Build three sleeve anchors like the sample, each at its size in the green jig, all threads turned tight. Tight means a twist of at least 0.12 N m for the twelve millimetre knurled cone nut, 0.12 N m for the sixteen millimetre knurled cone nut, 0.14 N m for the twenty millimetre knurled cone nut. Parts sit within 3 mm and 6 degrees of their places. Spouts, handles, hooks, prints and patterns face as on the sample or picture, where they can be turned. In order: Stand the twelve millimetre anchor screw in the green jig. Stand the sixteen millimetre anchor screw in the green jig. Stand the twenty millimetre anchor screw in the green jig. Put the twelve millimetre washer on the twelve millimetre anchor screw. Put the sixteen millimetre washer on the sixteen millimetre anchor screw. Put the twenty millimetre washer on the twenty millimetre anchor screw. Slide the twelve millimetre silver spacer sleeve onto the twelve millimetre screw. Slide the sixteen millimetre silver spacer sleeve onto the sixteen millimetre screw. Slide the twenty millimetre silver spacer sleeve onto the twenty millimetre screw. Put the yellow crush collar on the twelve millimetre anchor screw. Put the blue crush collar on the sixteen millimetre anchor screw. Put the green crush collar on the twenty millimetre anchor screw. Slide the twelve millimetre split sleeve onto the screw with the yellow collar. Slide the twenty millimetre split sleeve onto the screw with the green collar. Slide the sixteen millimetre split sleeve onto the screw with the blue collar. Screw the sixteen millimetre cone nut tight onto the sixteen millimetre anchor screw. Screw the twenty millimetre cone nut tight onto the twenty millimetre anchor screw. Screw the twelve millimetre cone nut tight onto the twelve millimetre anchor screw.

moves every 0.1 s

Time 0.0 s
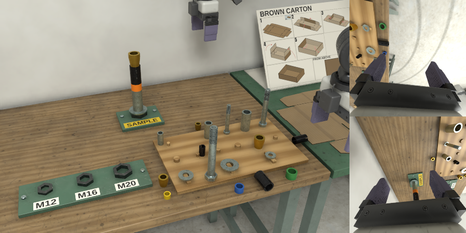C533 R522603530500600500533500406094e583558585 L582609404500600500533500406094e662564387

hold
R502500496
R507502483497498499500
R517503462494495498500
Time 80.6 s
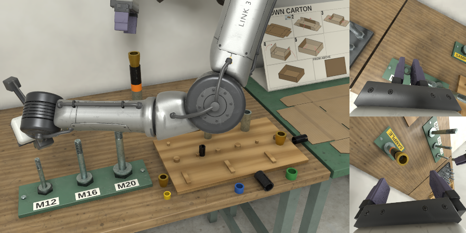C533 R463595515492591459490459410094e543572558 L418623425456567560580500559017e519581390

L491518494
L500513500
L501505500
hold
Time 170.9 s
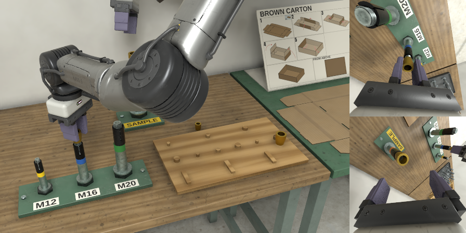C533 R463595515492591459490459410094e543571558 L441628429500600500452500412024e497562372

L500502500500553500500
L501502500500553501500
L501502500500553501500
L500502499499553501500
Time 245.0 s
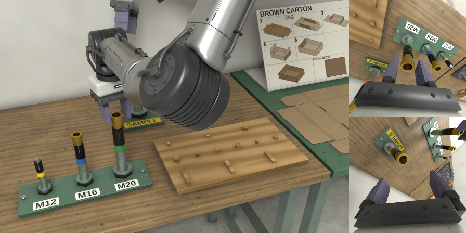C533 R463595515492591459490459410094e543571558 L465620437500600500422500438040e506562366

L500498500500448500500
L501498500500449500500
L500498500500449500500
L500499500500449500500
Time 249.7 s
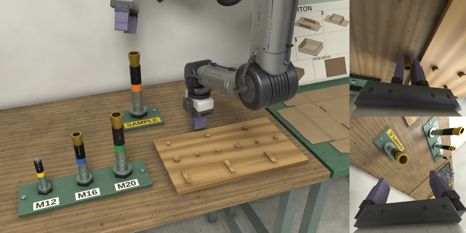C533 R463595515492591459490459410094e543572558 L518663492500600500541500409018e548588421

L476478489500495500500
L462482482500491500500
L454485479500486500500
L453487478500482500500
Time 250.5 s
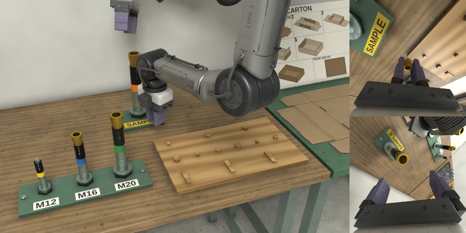C533 R463595515492591459490459410094e543571558 L484649476500600500575500433018e536588415

L454488478500481501500
L454488478500481500500
L454488479500481500500
L454488479500481500500e474496502
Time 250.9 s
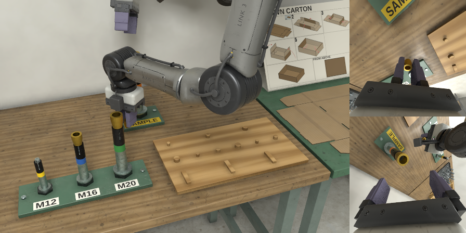C533 R463595515492591459490459410094e543571558 L464644466500600500590500457018e528587416

L455488477500482501500
L456487474499482501500
L458488472500481500500
L460488470500481500500
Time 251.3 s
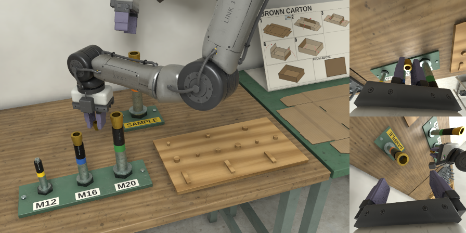C533 R463595515492591459490459410094e543571558 L445639455500600500599500484018e516585417

L462488466500481500500
L465488463499481500500
L468488461499481500500e479491489
L471488459500482500500
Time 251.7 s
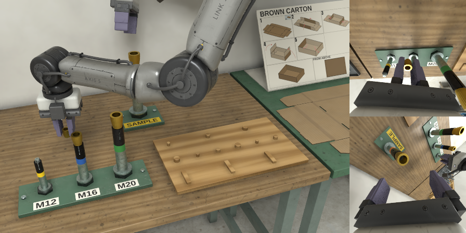C533 R463595515492591459490459410094e543571558 L429633439500600500599500513018e507581414

L472488457500484500500
L473490460500486501500
L480499470500491501500
L489508482
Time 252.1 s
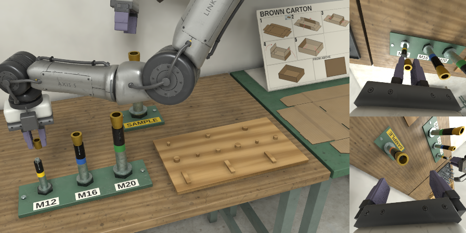C533 R463595515492591459490458410094e543571558 L418630423500600501594500533018e499577410

L496508493
hold
hold
hold
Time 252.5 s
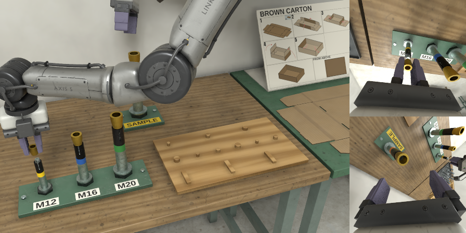C533 R463595515492591459490459410094e543571558 L417632421500600500594500533018e498576409

L501501500
hold
hold
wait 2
L501505500
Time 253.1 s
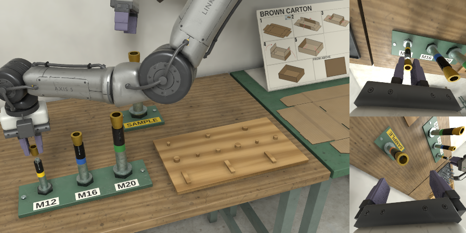C533 R463595515492591459490459410094e543571558 L417632421500600500594500533018e498576409

L501510500
L501511500
L500507500500504500500
L499504500499522500500
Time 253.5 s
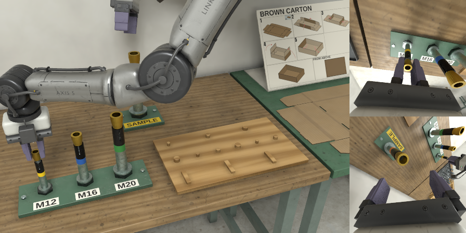C533 R463595515492591459490459410094e543571558 L418636421500600500595500531019e498576410

L500502500499541500500
L501502499500551500500
L501502499500553500500
L501501500500553500500e494492480
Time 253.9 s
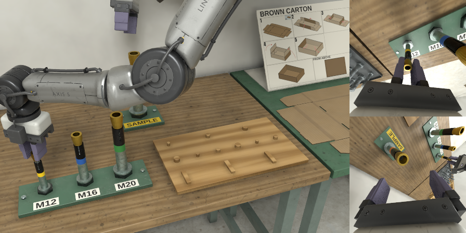C533 R463595515492591459490458410094e543571558 L418636421500600500593500464019e496574403

L501501500500553500500
L500502500500553500500
L500501500500553500500
L501501500500552500500
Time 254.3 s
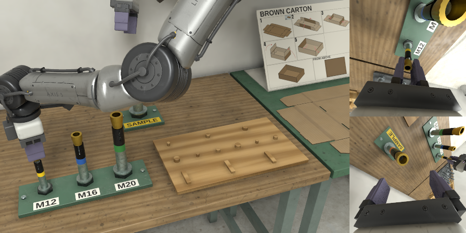C533 R463595515492591459490459410094e543571558 L418636421500600500540500409019e493571396

L501501500500552500500
L500501500500552500500
L500501500500553500500
L500501500500553500500
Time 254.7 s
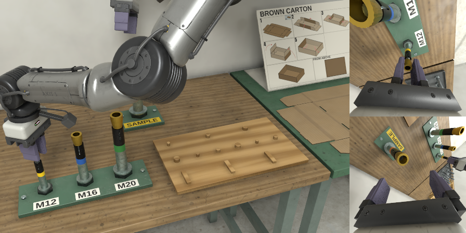C533 R463595515492591459490459410094e543571558 L418636421500600500464500407019e490567391

L501501500500552500500
L501501500500552500500
L500501500500552500500
L500501500500553500500
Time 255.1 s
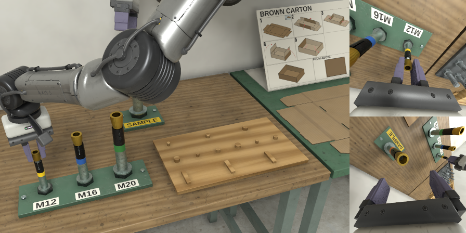C533 R463595515492591459490458410094e543571558 L418636421500600500409500459018e487563387

L500501500500553500500
L500501501499552500500
L500501500500552500500
L500501500500552500500
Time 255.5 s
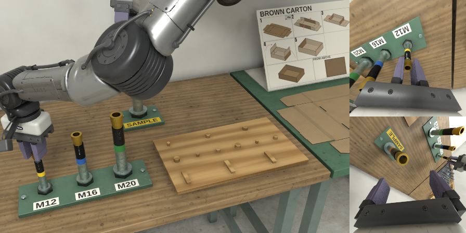C533 R463595515492591459490459410094e543571558 L418636421501600500403501526018e484559385

L501501500500552501500
L501501500500553501500
L500501500500553500500
L500501500500552500500
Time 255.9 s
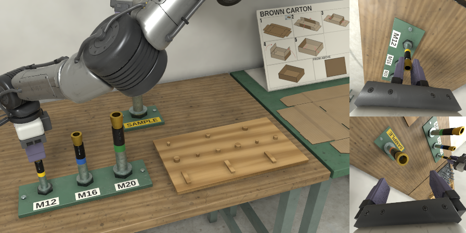C533 R463595515492591459490459410094e543571558 L418637420500600500459500591018e482556383

L500501501500552500500
L501501500500553500500
L500501500500549500510
L500501500500531500500
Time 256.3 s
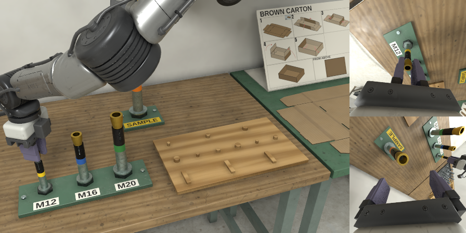C533 R463595515492591459490459410094e543571558 L418637420500600500533500594018e480553382

hold
hold
hold
L500500500
hold
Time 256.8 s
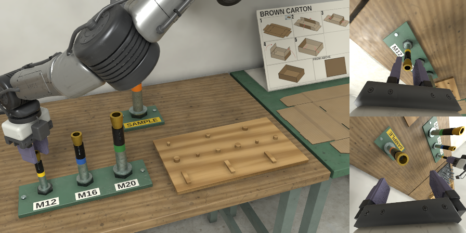C533 R463595515492591459490459410094e543571558 L418637420500600500542500591028e479553382

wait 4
L499499500
hold
hold
hold
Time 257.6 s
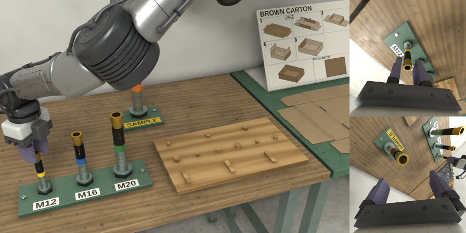C533 R463595515492591459490459410094e543571558 L418637420500600500542500591028e479553382

L500500500500479500500
L500500500500457500500
L501500500500448500500
L501501500500447500500
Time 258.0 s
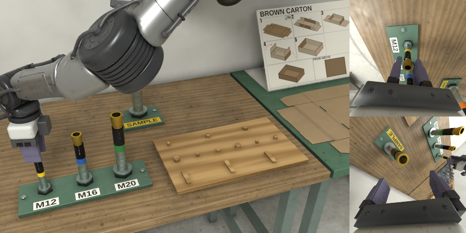C533 R463595515492591459490459410094e543571558 L418637420500600500493500600028e481555383

L500500500500447500500
L500500500500448500500
L500500500500448500500
L500500500500448500500
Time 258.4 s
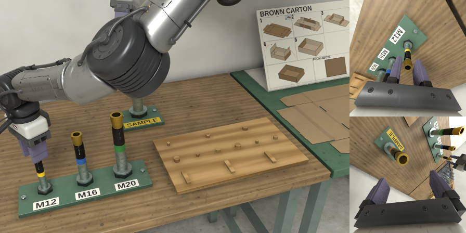C533 R463595515492591459490459410094e543571558 L418637420501600500418500557028e483558384

L500501501500448500500
L500500500500448500500
L500500500500448500500
L500500500500448500500
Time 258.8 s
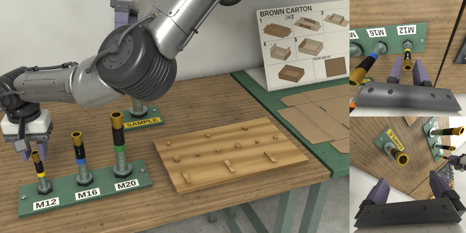C533 R463595515492591459490459410094e543571558 L418637421500600501401500483028e486561386

L500500500500447500500
L500500500500447500500
L500500500499448500500
L500500500499448500500
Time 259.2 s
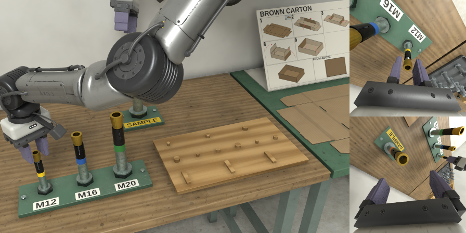C533 R463595515492591459490459410094e543571558 L418637420500600500442500419028e489565389

L500500500500448500500
L500500500500448500500
L500501500500448500500e506507508
L500501500500448500500
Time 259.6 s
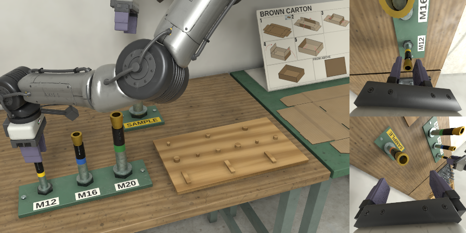C533 R463595515492591459490459410094e543571558 L418637420500600500516500401028e492569393

L500500500500448500500
L500500501500448500500
L500500500500447500500
L500500499500447500500
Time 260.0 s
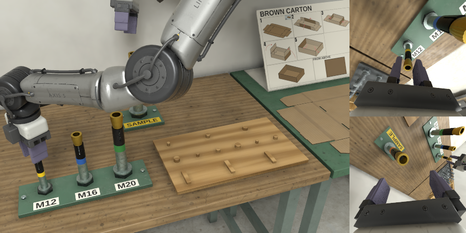C533 R463595515492591459490459410094e543571558 L418637420500600500575500434028e494572399

L501500500500448500500
L500500501499448500500
L500500501499448500500
L499500500500451500500
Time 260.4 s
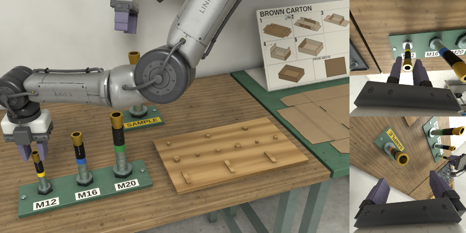C533 R463595515492591459490459410094e543571558 L418637421500600500600500506028e497575407

L500500500500470500500
L500500500500489500500
hold
L500500500500500500482
hold
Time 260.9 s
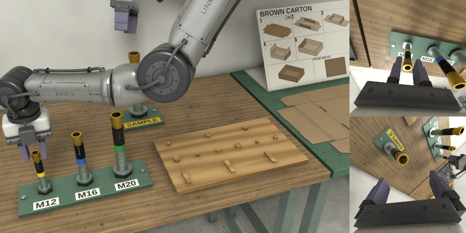C533 R463595515492591459490459410094e543571558 L418637421500600500594500533028e497576410

hold
hold
hold
hold
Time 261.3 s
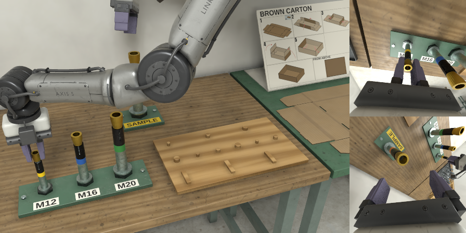C533 R463595515492591459490459410094e543571558 L418637421500600500594500533018e497576410

L500500499500504500500
L500500499500522500500e498497488
L500500500500541501500
L500500500500551501500
